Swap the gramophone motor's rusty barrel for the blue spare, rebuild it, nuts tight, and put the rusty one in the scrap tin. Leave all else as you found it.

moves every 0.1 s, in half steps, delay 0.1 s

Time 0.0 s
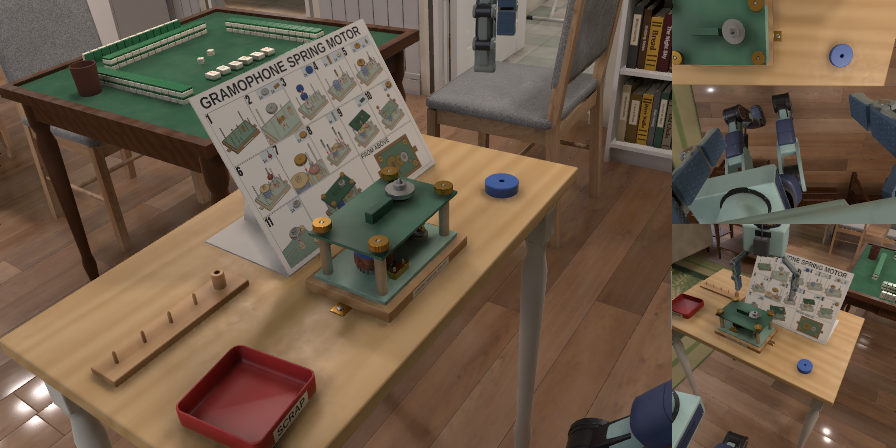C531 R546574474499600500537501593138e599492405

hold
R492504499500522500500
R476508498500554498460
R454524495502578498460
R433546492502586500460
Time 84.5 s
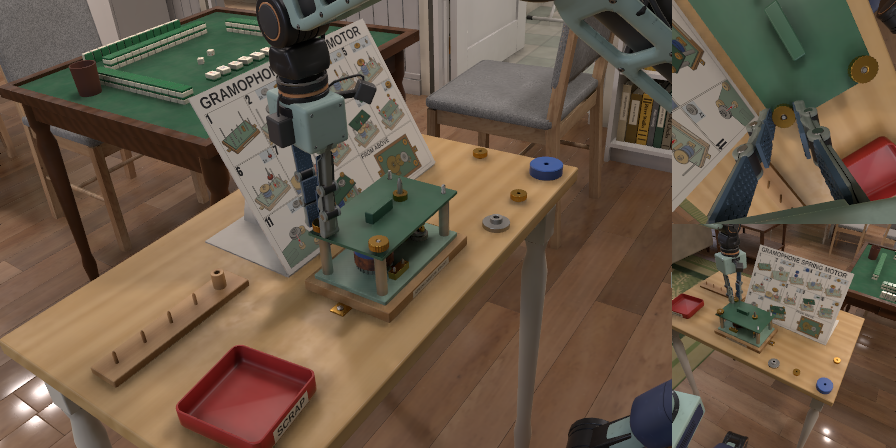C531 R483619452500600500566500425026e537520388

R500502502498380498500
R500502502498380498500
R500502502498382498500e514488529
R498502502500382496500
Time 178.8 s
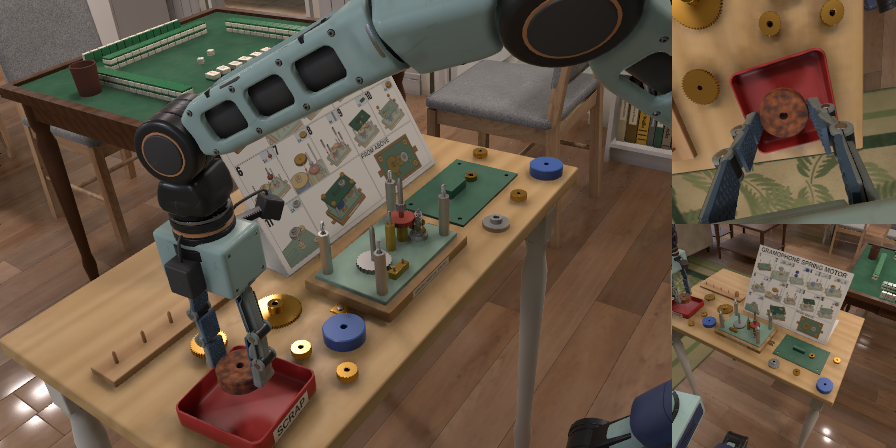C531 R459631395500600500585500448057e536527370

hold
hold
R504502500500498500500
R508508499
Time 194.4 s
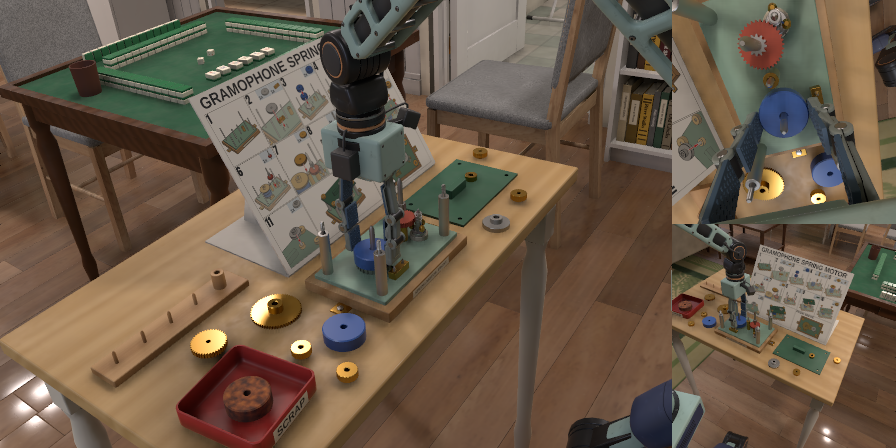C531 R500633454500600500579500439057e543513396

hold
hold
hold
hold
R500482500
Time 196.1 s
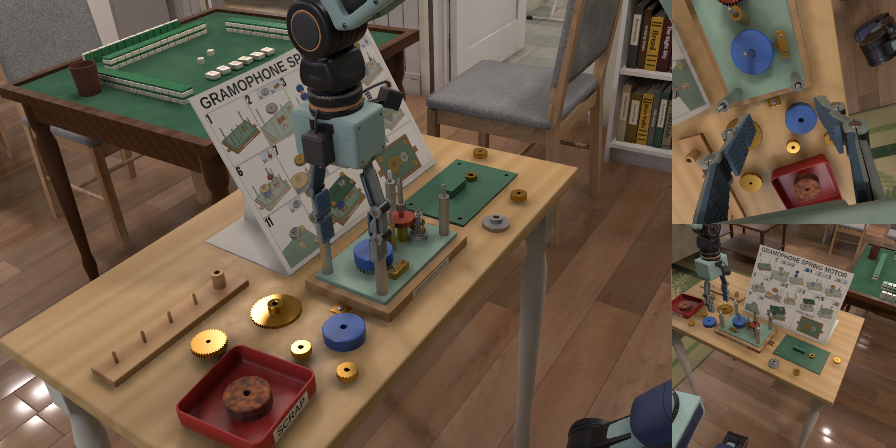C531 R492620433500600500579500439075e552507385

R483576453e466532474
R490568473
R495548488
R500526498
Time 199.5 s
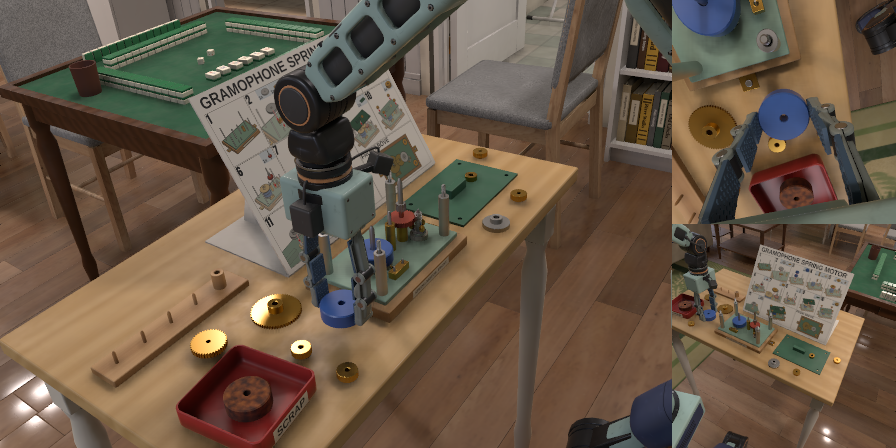C531 R488631423500600500579500439057e546513380

R517402545
R525424567
R532448586
R534480596e492498535
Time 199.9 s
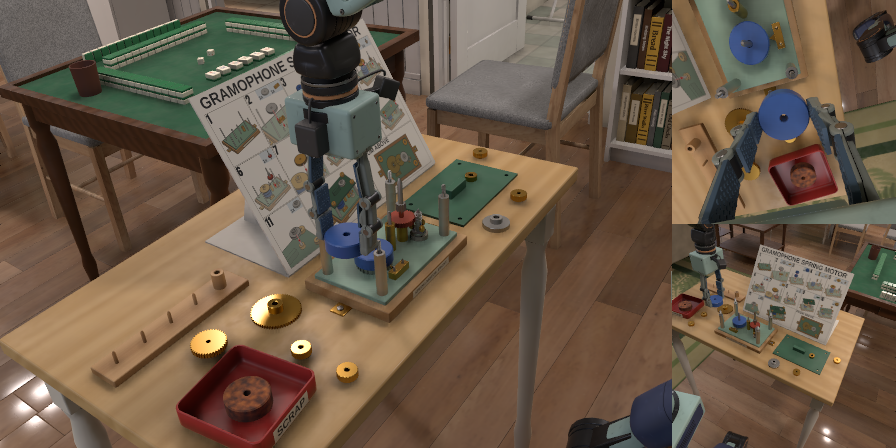C531 R493612435500600500579500439057e555505385

R534508594
R527530572
R517538547
R507530522
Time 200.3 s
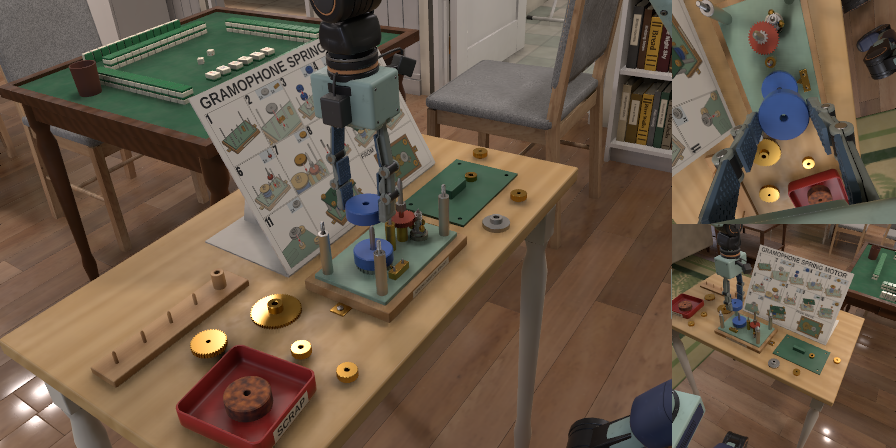C531 R499615453500600499579500439057e552506393

R502516506
R502506500
hold
hold
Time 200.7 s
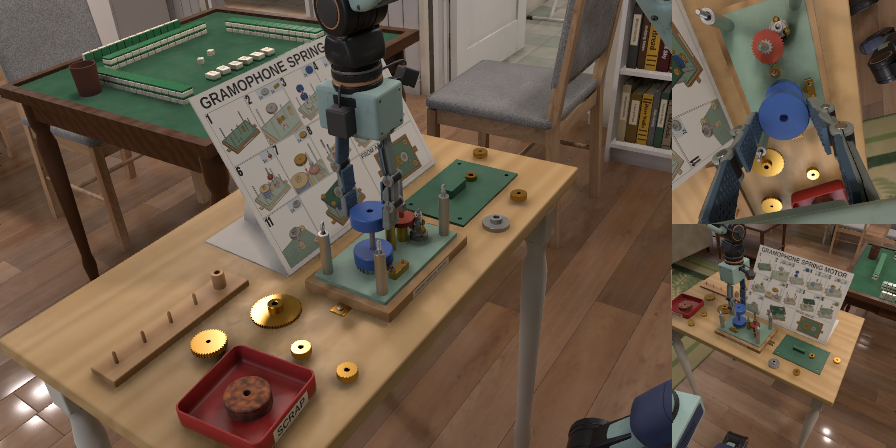C531 R500619454500600500579500439057e550508395

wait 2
R498502500
R498506500
R500508500
R502508500
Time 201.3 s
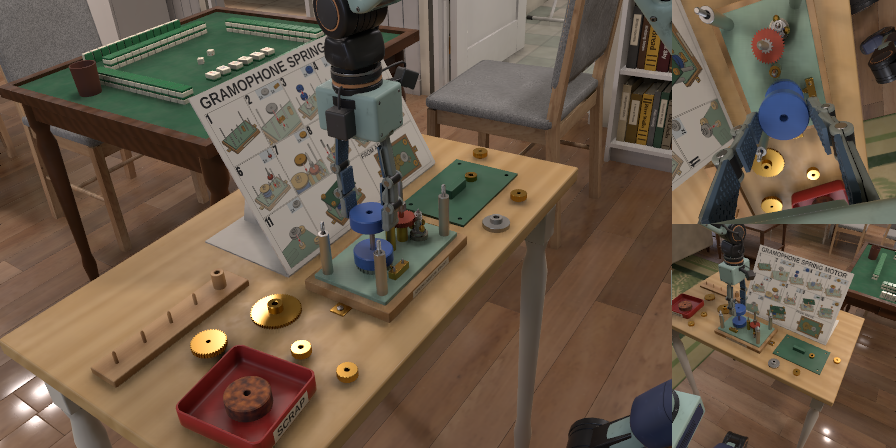C531 R499619454500600500579500439057e549508395

R500510500
R500510500
R500510500
R500510500
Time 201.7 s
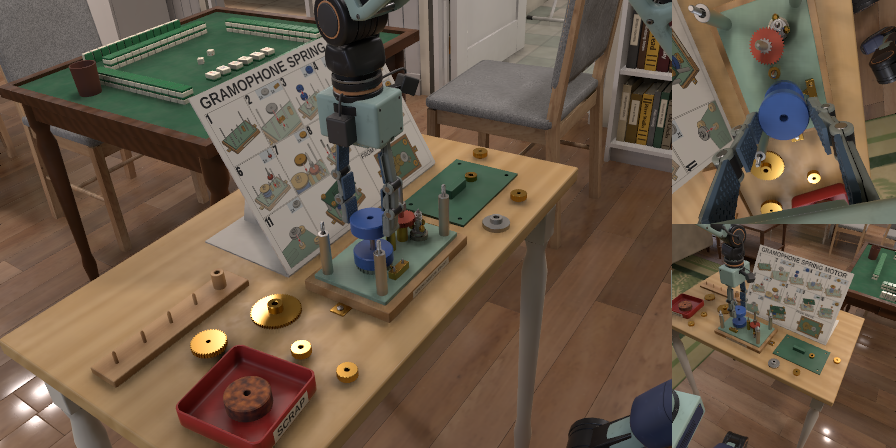C531 R500621454500600500579500439057e548509395

R500510500
R500508500
R500508500
R500510500
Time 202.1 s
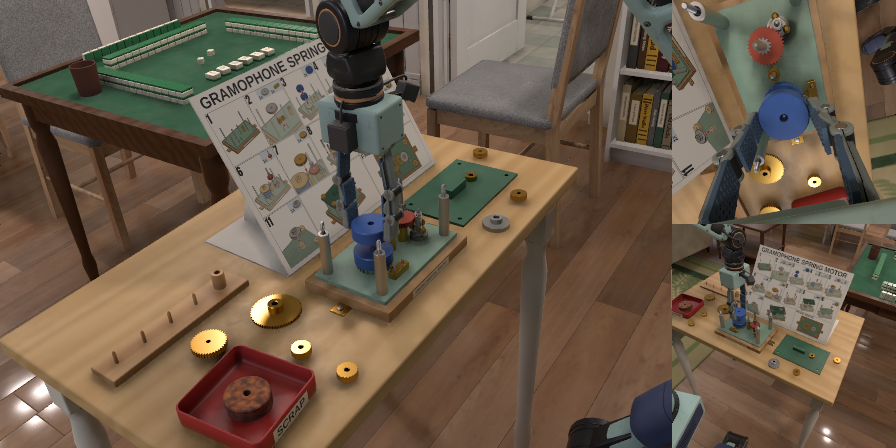C531 R500624454500600500579500439057e547510395

R500510500
R500508500
R500508500
R500510500
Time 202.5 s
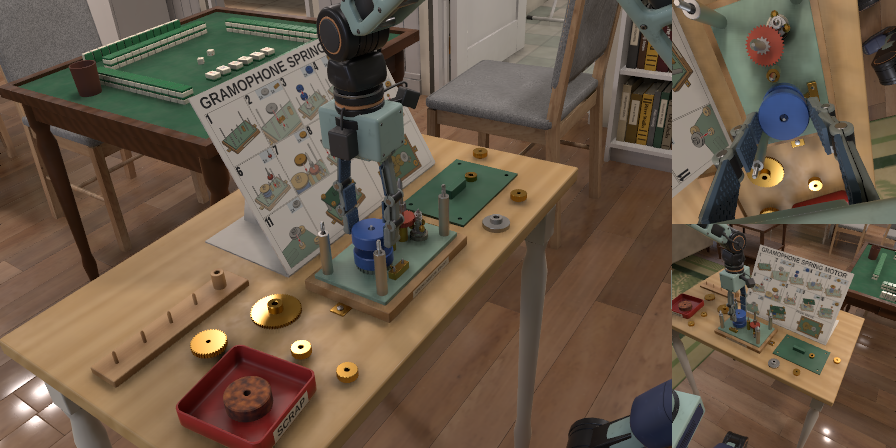C531 R500626454500600500579500439057e546510396

R500510500
R500508500
R500508500
R500510500
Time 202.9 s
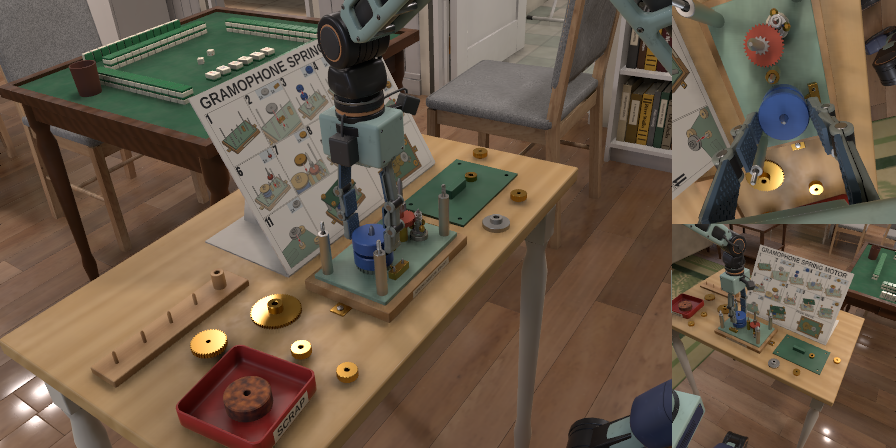C531 R500628454500600500579500439057e545511396

R500510500
R500506500
R500500500
hold
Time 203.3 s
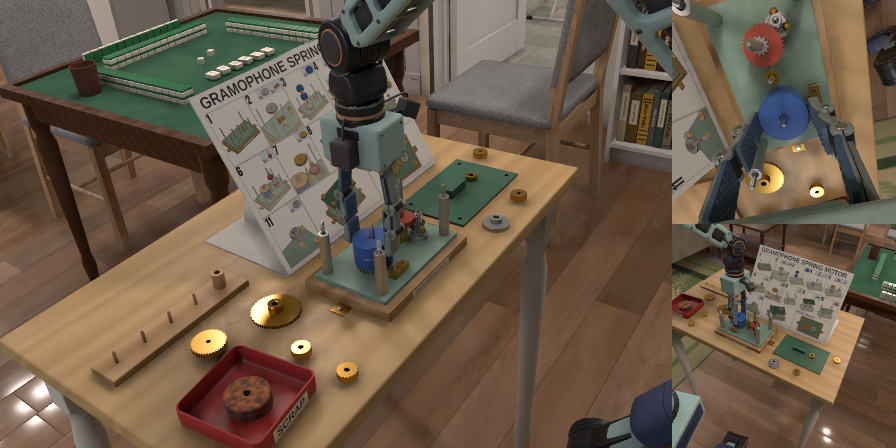C531 R500630454500600500579500439057e544512396

hold
hold
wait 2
R500500500500500500518
hold
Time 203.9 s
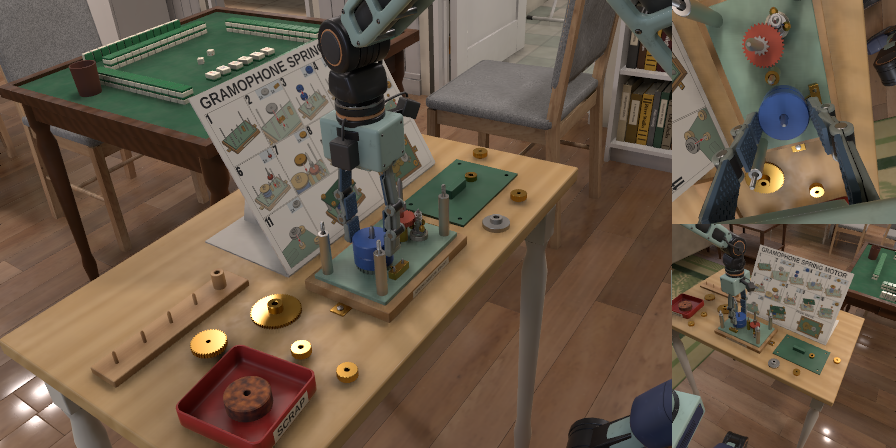C531 R500630454500600500579500439057e545512396

hold
hold
hold
hold
R500482500
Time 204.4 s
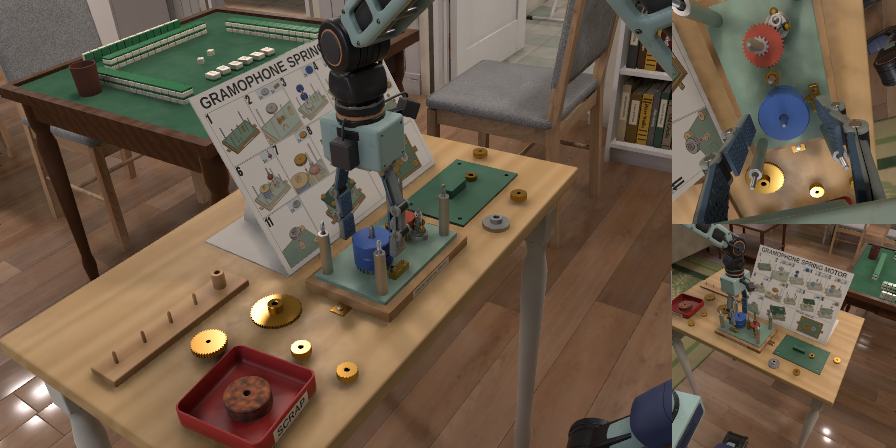C531 R500630454500600500579500439075e545512396

R500464500
R498450498
R494448498500500500465
R477452489
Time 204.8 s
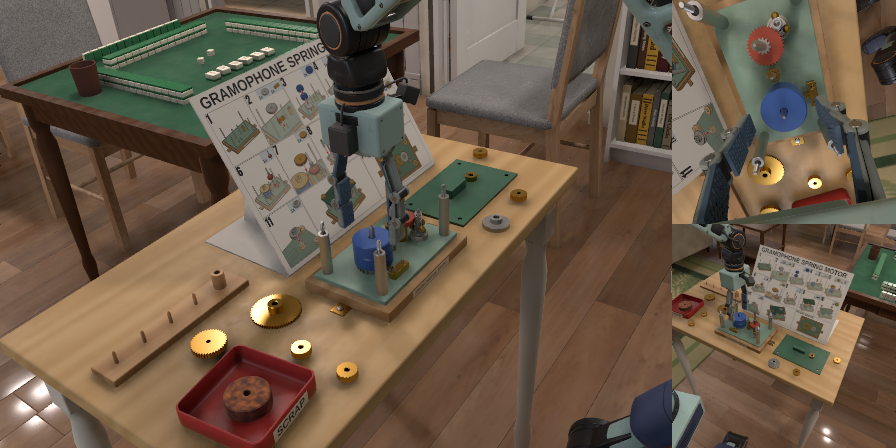C531 R500623454500600500579500439075e548509395

R457460481
R432476470
R415492464
R411510460
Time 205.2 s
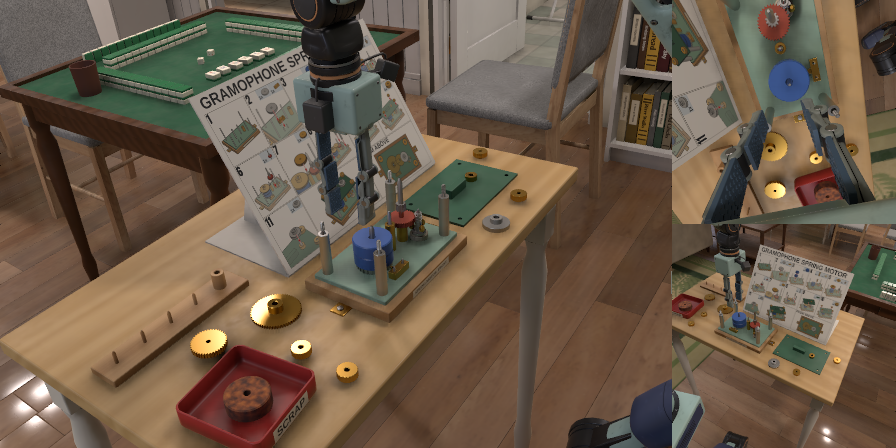C531 R491614450500600500579500439040e548509393

R415528462
R422546467
R432562472
R449576479
